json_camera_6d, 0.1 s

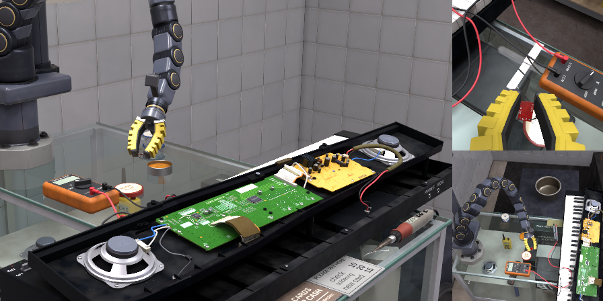R -165 -4 1488, -21 80 -55, -97 -11 21, 13. Camera 557, 2 -95 -31
{"arm": {"position": [-0.165, -0.004, 1.488], "rotation": [-0.107, -0.583, -0.805, -0.971, -0.112, 0.210], "gripper": 0.013}}

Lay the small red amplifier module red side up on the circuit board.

{"arm": {"position": [-0.135, -0.006, 1.447], "rotation": [-0.086, -0.578, -0.812, -0.980, -0.098, 0.173], "gripper": 0.011}}
